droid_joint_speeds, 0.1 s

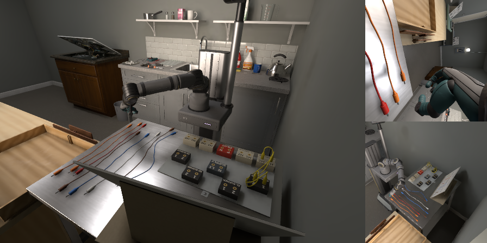R joints -23 65 -73 69 14 82 36, 455 -219 186, -60 1 -80, 9 -99 -8, 11, tips 15 22 91, 14 56 92, 5 36 62. Torso joints 548. Base. Camera 1099 419 621, -77 -40 -49, -47 88 1

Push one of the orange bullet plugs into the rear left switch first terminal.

[0.14, 0.29, 0.07, -0.14, 0.04, -0.05, 0.31, 0.86, 0.000, 0.000, 0.000, 0.000, 0.000, 0.000, 0.000, 0.000, 0.000, 0.000, 0.000, 0.000, 0.00]
